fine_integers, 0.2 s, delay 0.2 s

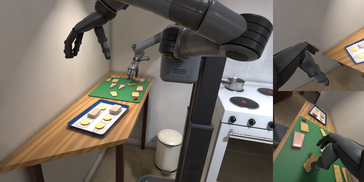R 347 -526 86, 0 0 -100, 42 91 0, 63, tips 17 7 124, 27 87 125, 6 87 125, -13 40 67. L 360 364 465, -1 0 -100, -100 0 1, 96, tips 17 13 122, 29 -106 123, 6 -107 125, -18 -107 121. Base. Camera 127 940 603, 12 -91 -40, -99 -15 5
34740,-52612,8608,6808,30630,37,6315,1650,694,12363,2719,8666,12492,560,8652,12456,-1313,4048,6657,36020,36436,46537,22185,-22207,-91,9600,1686,1265,12196,2906,-10599,12349,560,-10691,12459,-1799,-10702,12099,0,0,0

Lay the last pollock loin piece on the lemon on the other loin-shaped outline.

31696,-62398,7917,2640,31348,-59,6302,1661,656,12365,2735,8682,12493,560,8624,12456,-1321,4061,6648,36045,36451,46468,22217,-22195,-124,9600,1684,1264,12196,2906,-10599,12349,560,-10691,12459,-1799,-10702,12099,-1,-2,5
